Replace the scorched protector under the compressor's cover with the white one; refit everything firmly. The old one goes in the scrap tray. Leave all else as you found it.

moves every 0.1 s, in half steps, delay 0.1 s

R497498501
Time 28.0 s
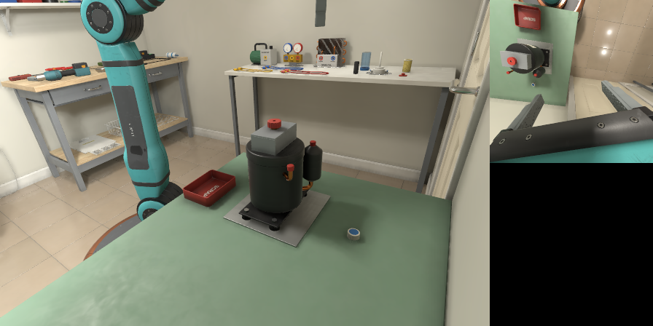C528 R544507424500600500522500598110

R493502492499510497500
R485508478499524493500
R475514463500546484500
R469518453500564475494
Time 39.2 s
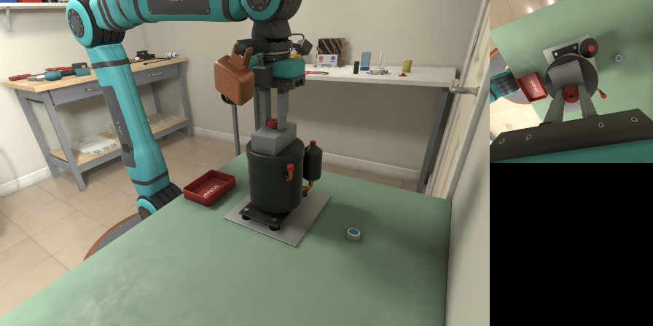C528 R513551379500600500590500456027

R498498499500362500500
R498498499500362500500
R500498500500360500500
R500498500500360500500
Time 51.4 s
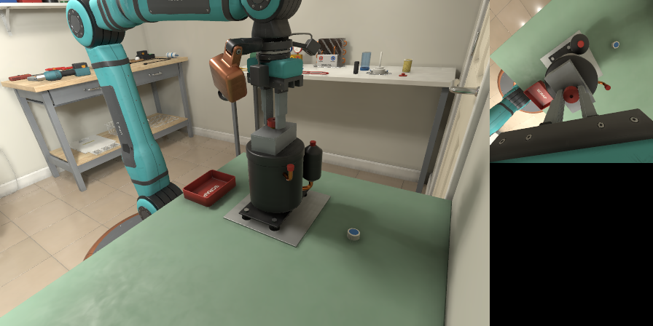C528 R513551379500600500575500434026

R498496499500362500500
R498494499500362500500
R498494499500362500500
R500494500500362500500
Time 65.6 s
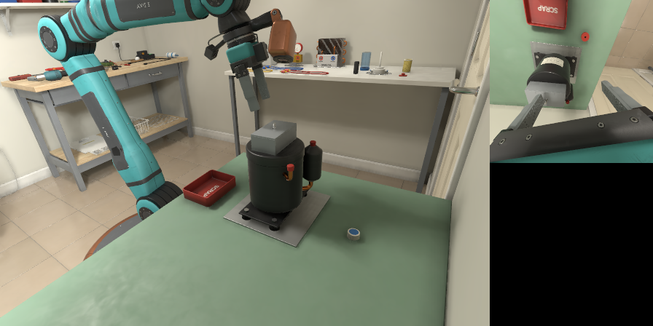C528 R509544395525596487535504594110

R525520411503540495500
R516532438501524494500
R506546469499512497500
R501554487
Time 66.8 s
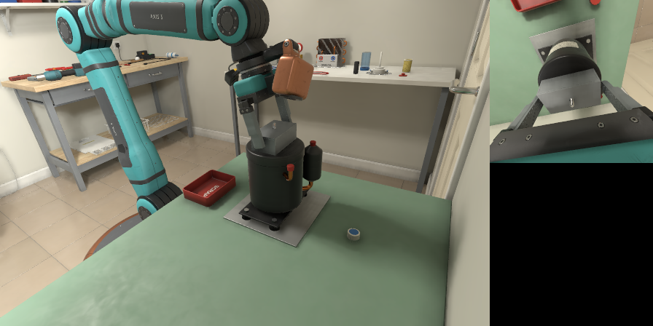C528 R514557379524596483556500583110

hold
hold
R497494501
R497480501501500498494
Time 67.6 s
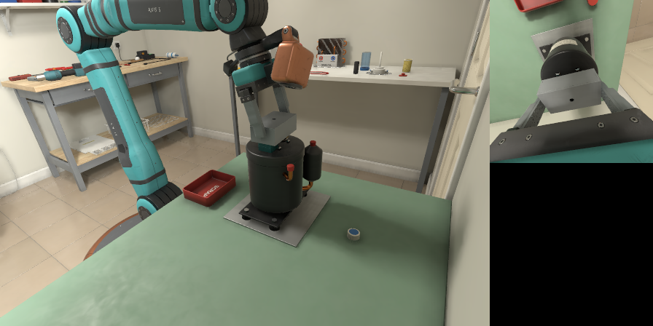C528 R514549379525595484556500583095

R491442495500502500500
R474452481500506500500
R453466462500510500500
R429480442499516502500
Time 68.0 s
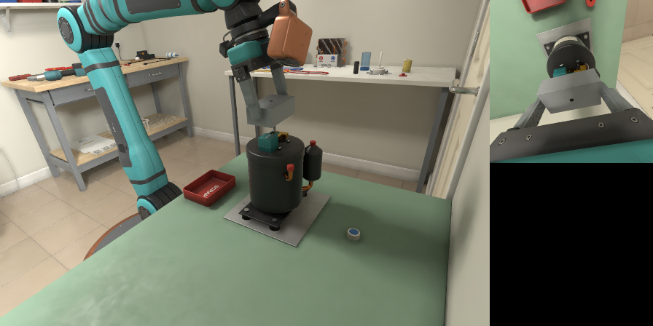C528 R510541376524596483559499581095

R412494428499522502500
R404510418499528502500
R401526415499532502500
R406546417497534501500
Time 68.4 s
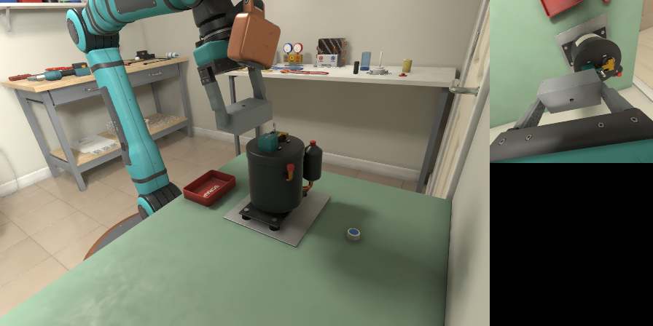C528 R495542363521596480570499571095

R414564424497534501500
R427586438500536500500
R442602451502536497500
R458616465502536497500
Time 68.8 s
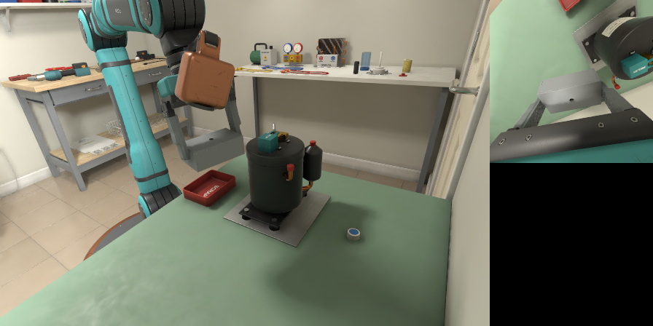C528 R482555351518596477583498555095

R473624475502534497500
R481630485500532500500
R487628490498528503500
R491620495497524505500
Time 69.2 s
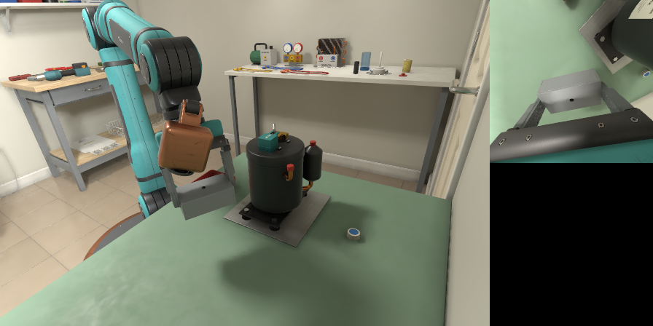C528 R478577347513596474593497538095

R494606499497520505500
R496586500
R497566501499506502500
R497546501
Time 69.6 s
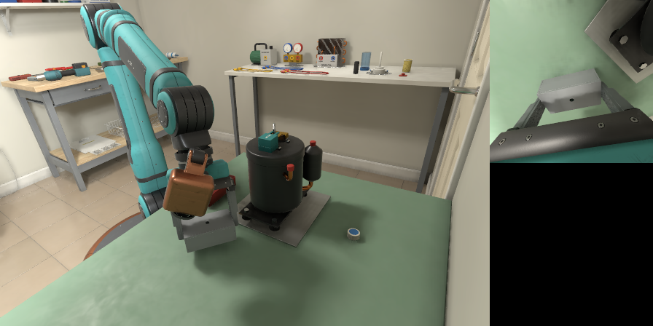C528 R478594347509596472596500529095

R499530502
R499516502
hold
hold
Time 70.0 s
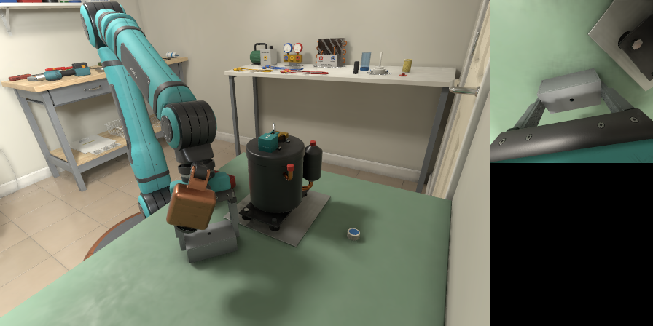C528 R478598347508596472596500529095

hold
R497498501500500500515
hold
hold
hold
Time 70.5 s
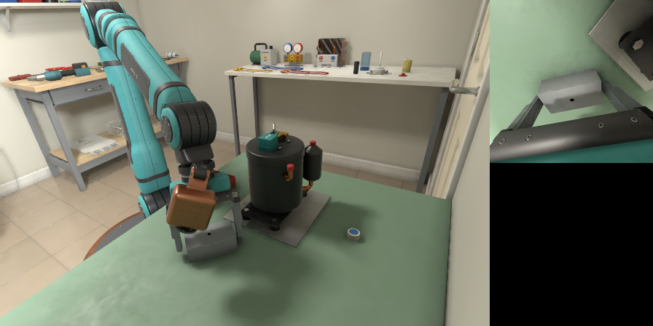C528 R478598347508596472596500529110

R499486502
R499464502
R501436503500490500500
R504410505502470505500
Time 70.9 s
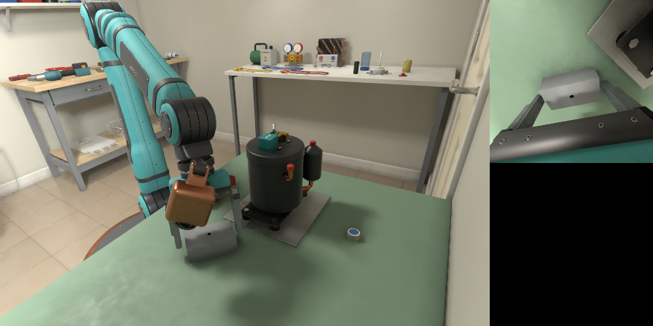C528 R478594347509596472595500530110

R508396509501446507494
R517390514497424510500
R523396520494412510480
R528404523490406513500
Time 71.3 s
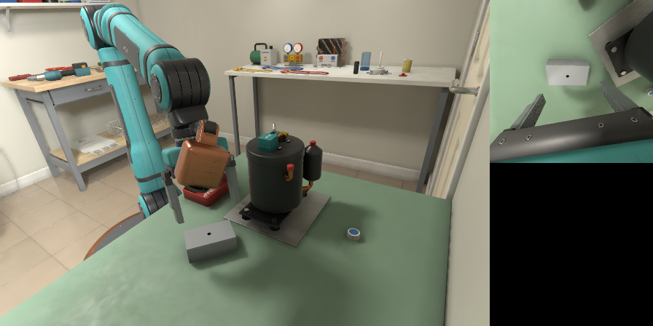C528 R480576349514596475576506565090

R534414526488406514483
R537420528487406515500
R540428532486406517485
R540432534486406517500
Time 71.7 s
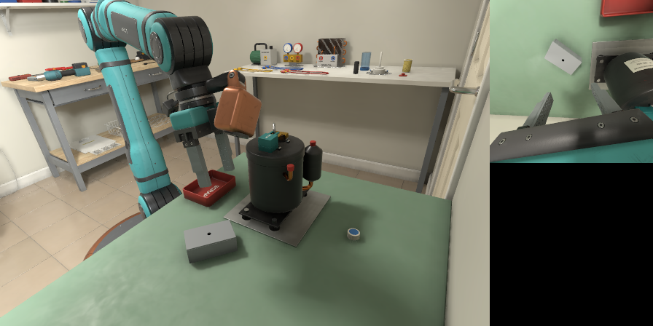C528 R487562354518596477528517594058

R546436537486406517489
R548438541487406518500
R553444544493406521500
R555448549500408528500
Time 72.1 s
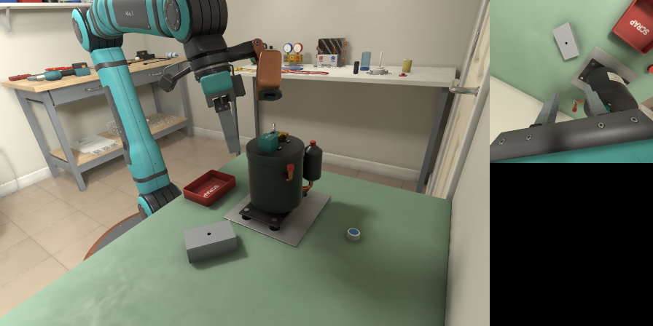C528 R495551361519596480471525592047

R556458555511414534500
R559468558519420536500
R555486554522434531500
R544508543519448522500
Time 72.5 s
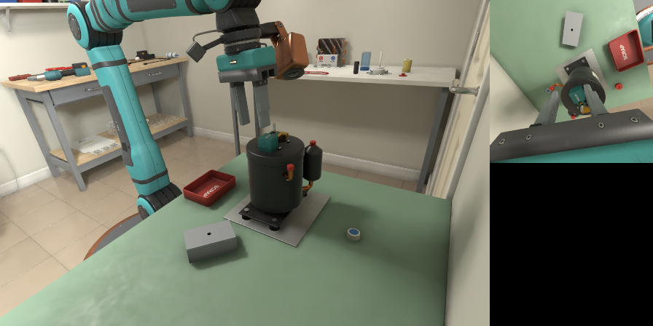C528 R506545370506600494427508568047

R527518529513466514500
R512516516
R503506506503494502500
hold
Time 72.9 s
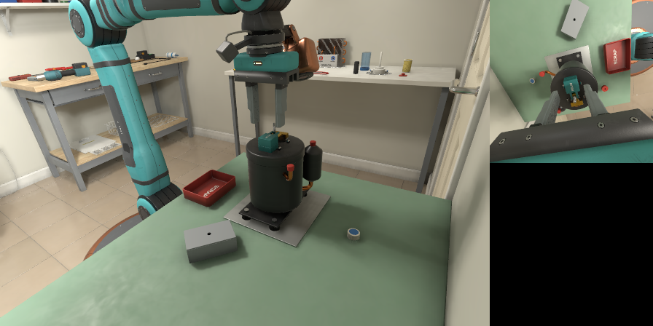C528 R509548374500600500417500556047

hold
hold
R497514501
R497528501
R497540501
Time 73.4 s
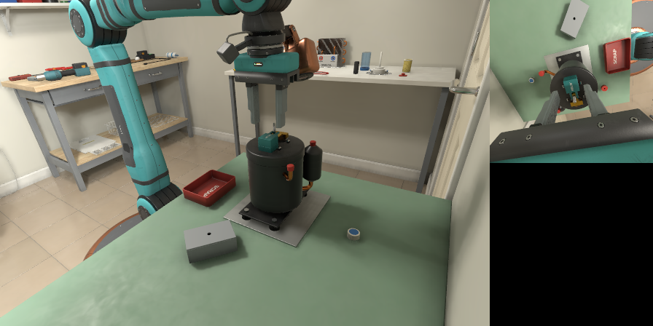C528 R509549374500600500417500556047

R497542501500498500500
R497540501
R497534501
R497522501
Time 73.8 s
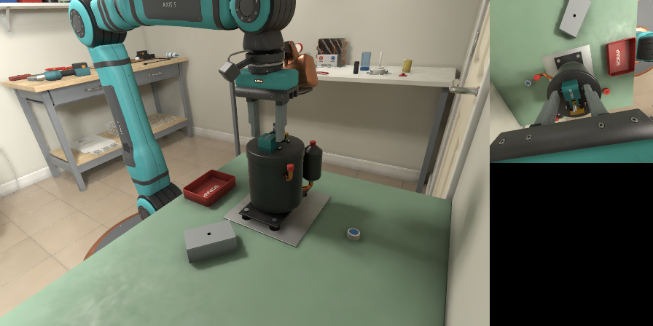C528 R509556374500600501417500556047

hold
hold
hold
R499498502500500500460
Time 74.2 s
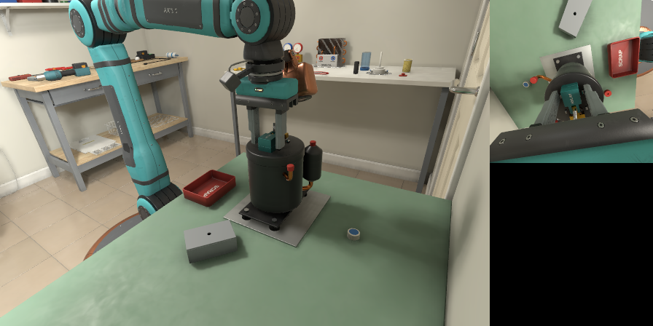C528 R509559374500600501417500556047

R499498502500500500460
R499498502500500500466
hold
R499492502
R499482502
R499470502
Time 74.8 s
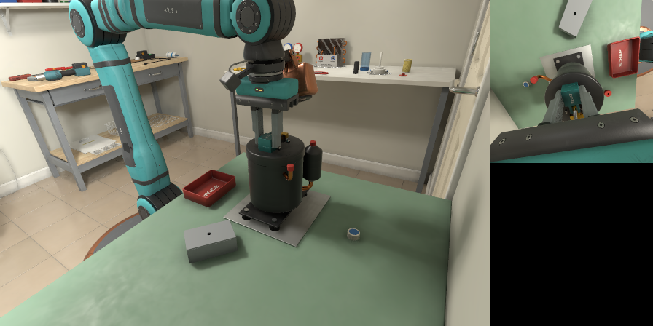C528 R509559373500600501417499556029

R499458502
R497450501
R497450501
R499470502
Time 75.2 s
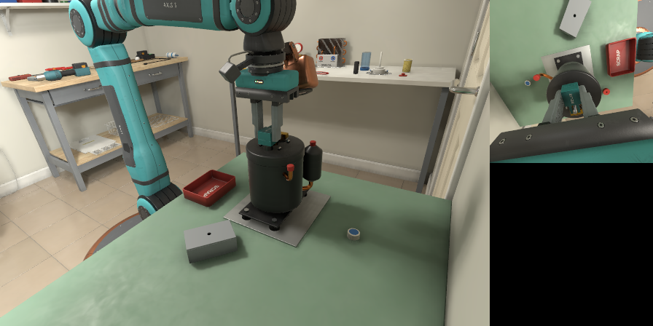C528 R509553374500600501417500556029

R499484502
hold
hold
hold
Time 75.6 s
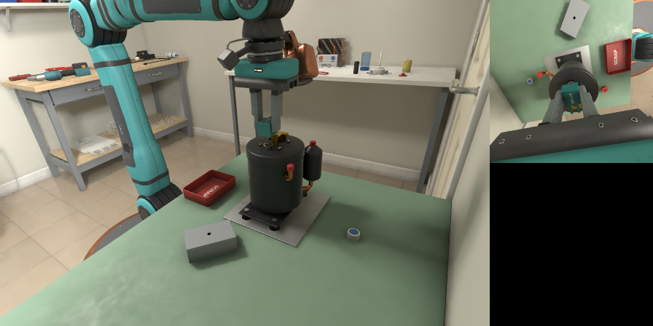C528 R509550374500600501417499556029

R499478502
R498460499498500499500
R497448489497504498500
R497454473496510495500
R500474443490522485500
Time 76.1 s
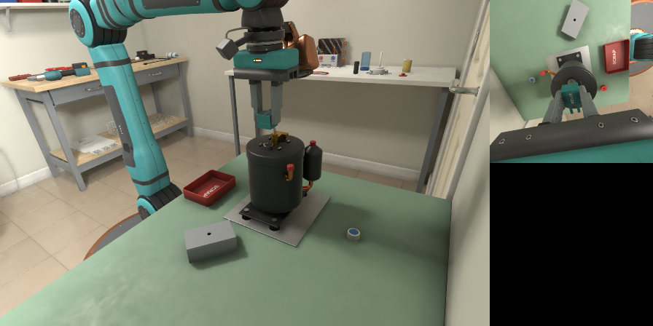C528 R509544373501600500418501557029

R502498414481532476500
R501526393476542466500
R499544384473552462500
R498562386481560469500
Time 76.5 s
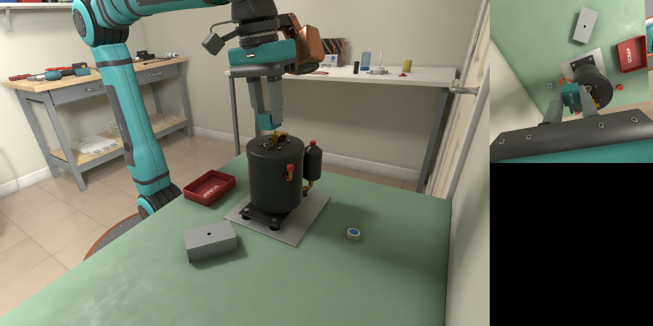C528 R510545358514598489432518571029

R495572394492564477500
R494584400501566482500
R492592408506566485500
R491600419512566491500
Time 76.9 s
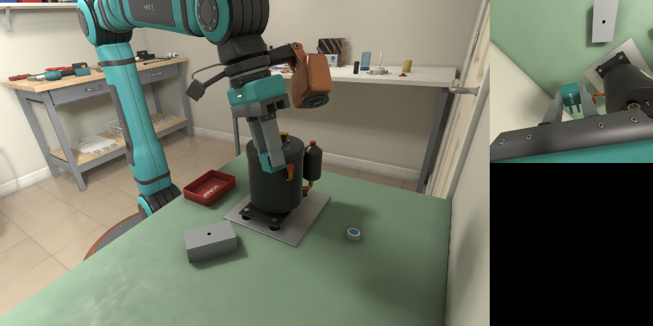C528 R509558339521595478466528590029

R491608431520564497500
R490616444529562510500
R490620460539556520500
R489614475537548523500
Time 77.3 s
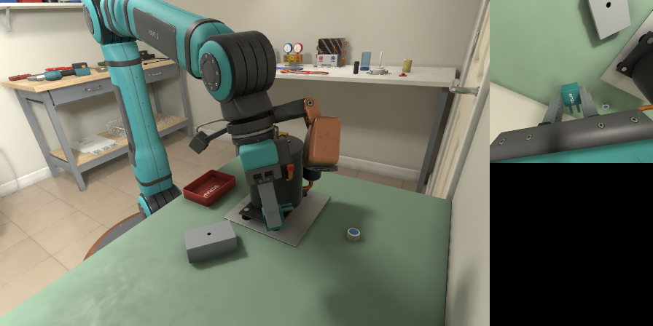C528 R508577327513598484503516599029

R492604486530536519500
R495582497518524513500
R497564501
R498544503
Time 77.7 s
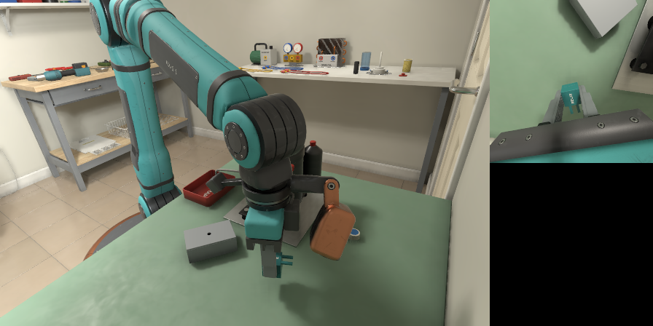C528 R507595324500600500523500597029

R498530503
R499514502
hold
hold
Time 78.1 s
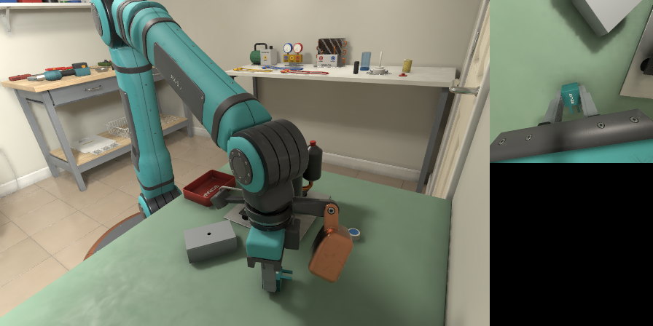C528 R507600325500600500523500597029

R499498502500500500517
hold
hold
hold
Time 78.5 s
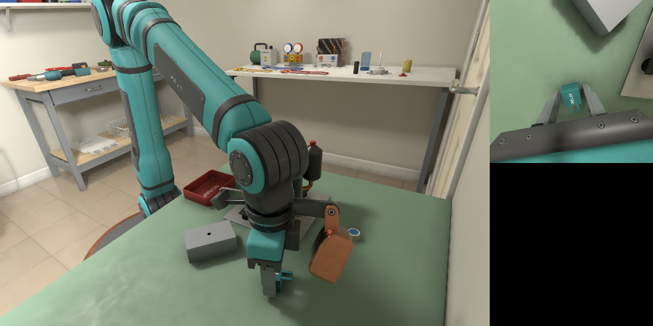C528 R507600325500600501523499597046

R499494502
R499476502
R499450502498500499500
R498422503495494497500
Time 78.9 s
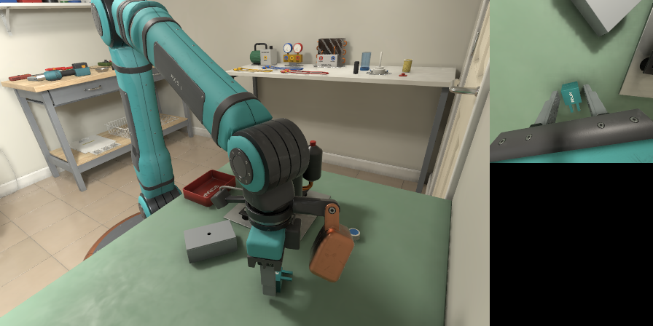C528 R507597324500600500523500597046

R501402507488484493500
R505386516477470485500
R510374526464458478495
R511372545460448477500
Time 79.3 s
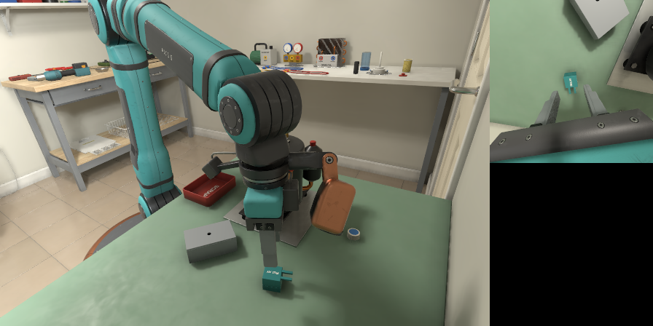C528 R508579326508599489509510599045

R511376561463442484491
R511386578473436494500
R512396592482432504495
R512408605488432509500
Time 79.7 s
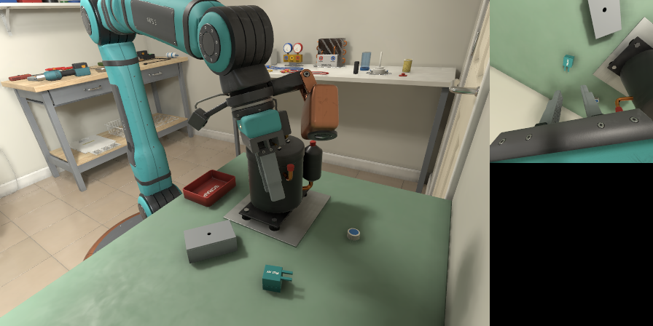C528 R510559339521595477474528592031

R513418615492432514500
R510430625503434523500
R509442631515436531500
R505462634523444536500
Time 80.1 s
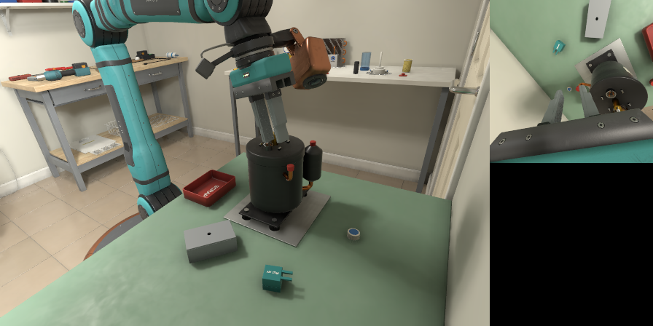C528 R512546359517597484437523574031

R503482628528452536500
R500508601523464529500
R501524567514476520500
R501524535508488509500
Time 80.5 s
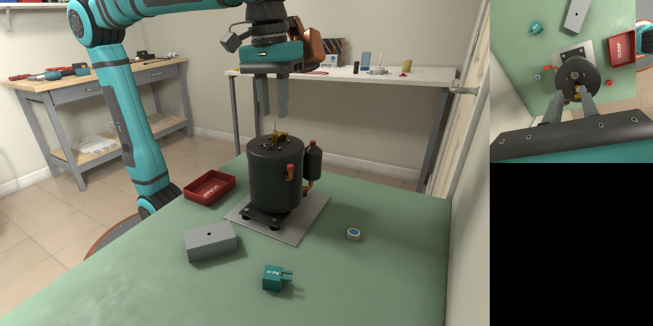C528 R513545377502600498418502557031

R500514516
hold
hold
hold
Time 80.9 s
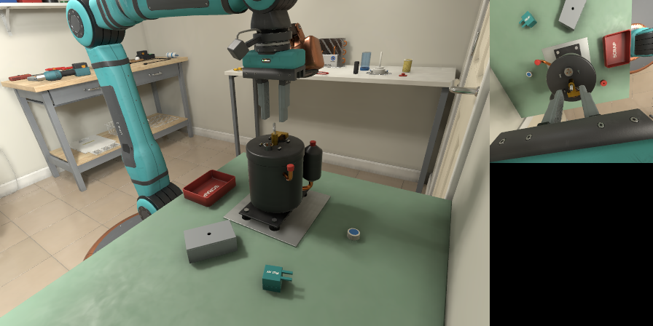C528 R513547379500600500417500556031

R497514501
R498528499
R498542499
R498544499
R497542501
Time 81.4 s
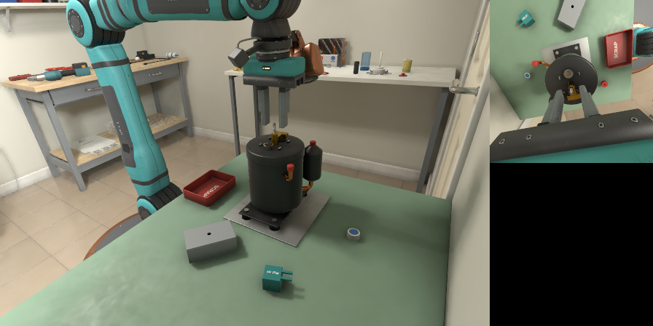C528 R513553379500600500417500556031

R497534501
R499522502
hold
R499500502
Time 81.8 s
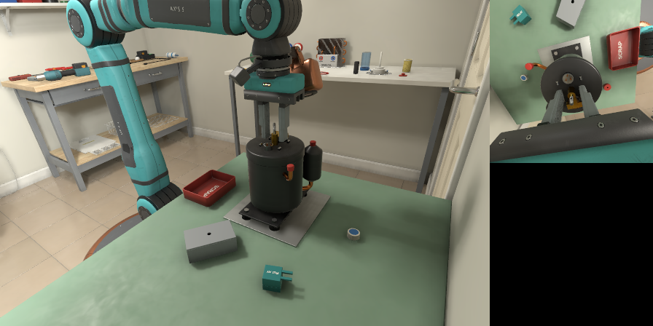C528 R513559379500600500417500556031

hold
R497498501500500500469
hold
hold
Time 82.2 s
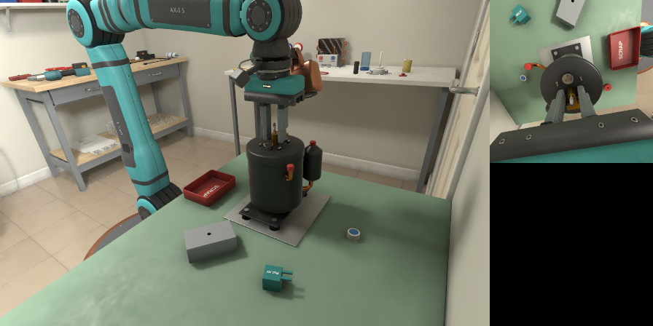C528 R513559379500600500417500556013

hold
R499494502
R499486502
R499478502
R499472502
R499474502
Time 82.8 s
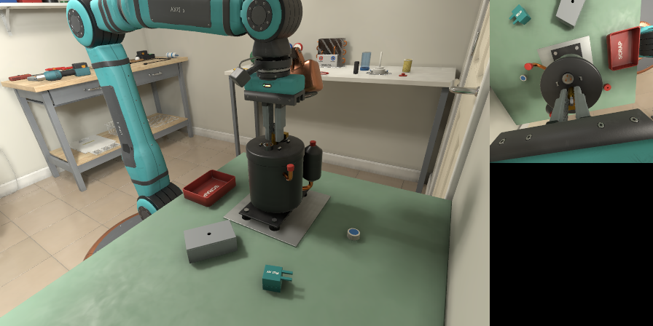C528 R513557379500600500417499556013

R499476502
hold
R499486502
hold
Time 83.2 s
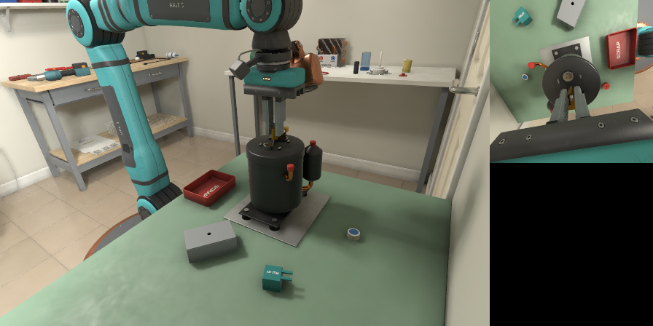C528 R513555379500600500417500556013

hold
R499492502500540500500
R499492502500582500500
R499494502500614500500
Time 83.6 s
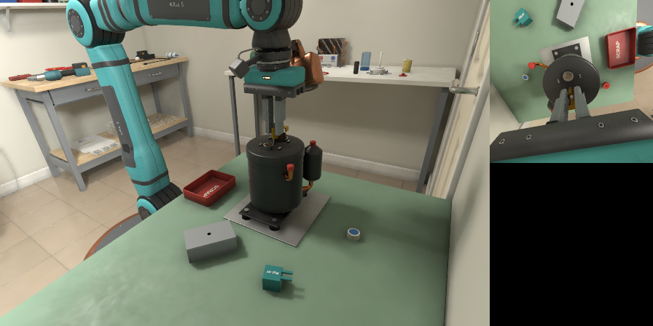C528 R513555379500600500424499565013

R499494502498622499500
R499496502498624499500
R499496502498626499500
R499496502500626500500
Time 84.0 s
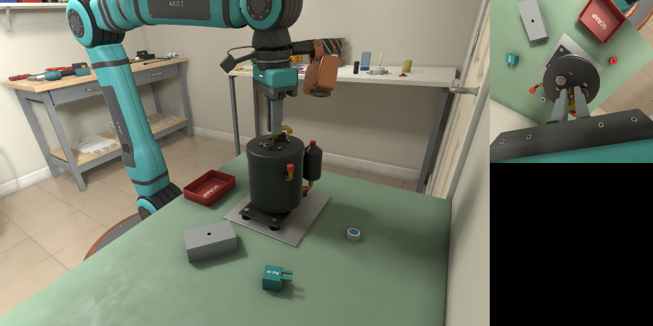C528 R513554379500600500487500599013

R500498500500626500500
R500498500500624500500
R500498500498618499500
R500498500498584499500
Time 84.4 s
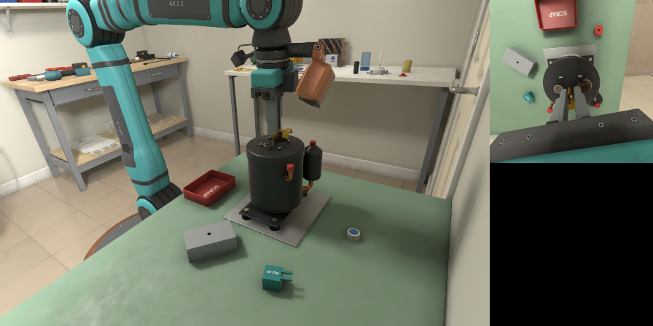C528 R513554379500600501558500581013

hold
hold
hold
hold
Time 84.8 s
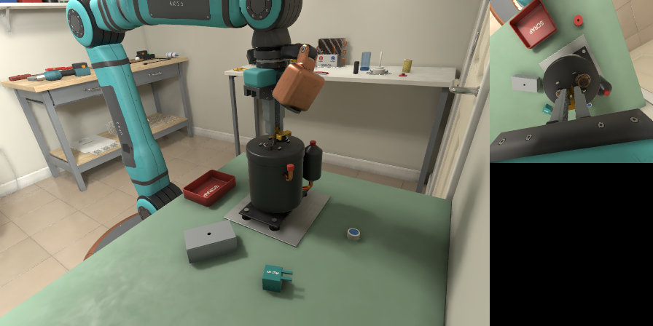C528 R513554379500600500579500562013

R500496500
R498498499500500500524
hold
hold
hold
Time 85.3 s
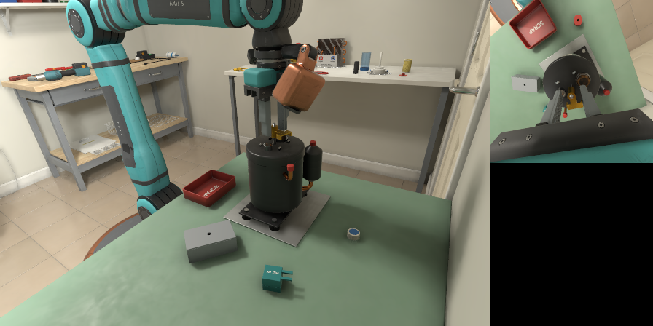C528 R513554379500600500579500562037

R498496503
R499486502498496499500
R499474502498490499500
R499470502500472500500
R500474504500450500500
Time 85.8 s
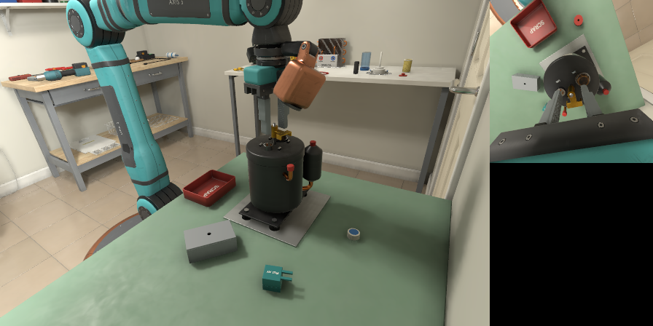C528 R513552379500600500576500564037

R504478509500420500500
R507480513501398498500
R509484517501384498500
R511490518500376500500
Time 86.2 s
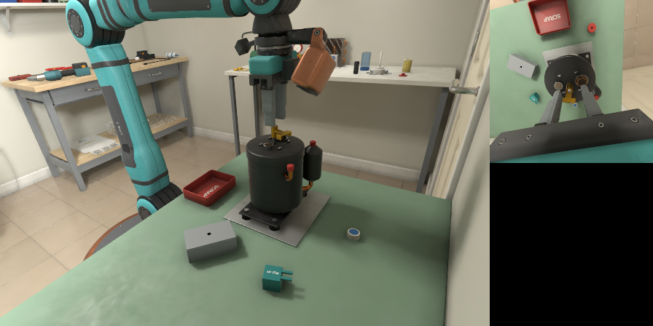C528 R514548381500600500538500593037

R510496519500374500500
R510500519500374500500
R508506518500378500500
R507510516500384500500
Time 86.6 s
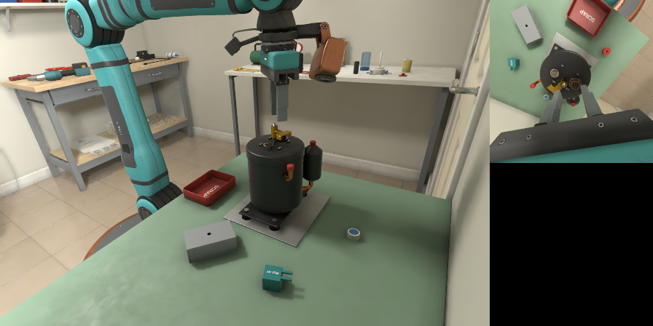C528 R516548384500600500464500593037

R506514510500402500500
R503518506502426501500
R501528503500456500500
R499538502
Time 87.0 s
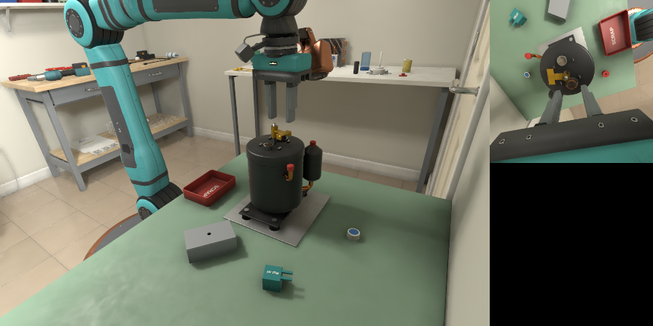C528 R518551385500600500420500560037

R497544501500494500500
R497540501
R499526502
R499512502
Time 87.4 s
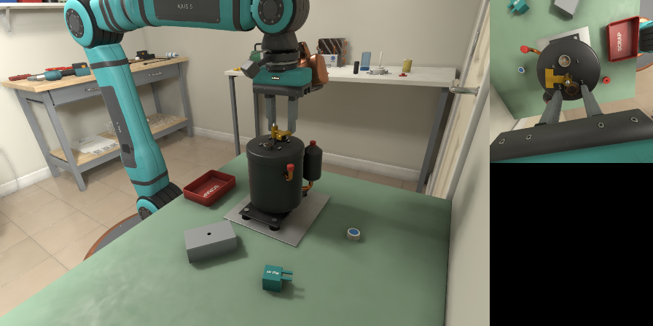C528 R518558385499600500417500555037

hold
hold
hold
R497498501501500498481
hold
